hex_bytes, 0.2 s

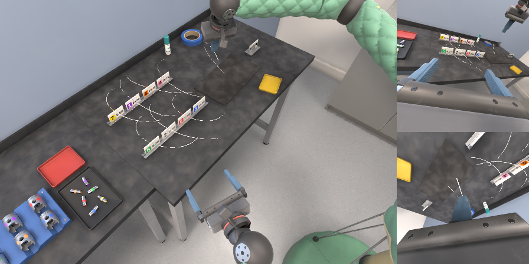R 54 596 791, -9 95 29, -95 0 -31, 0. L 25 670 288, -45 21 87, 88 -8 47, 110. Camera 826, -1 82 57, 100 1 0

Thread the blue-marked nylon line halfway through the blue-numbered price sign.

8C294F9BC7AE7FF711FFF8008007FF800800800000
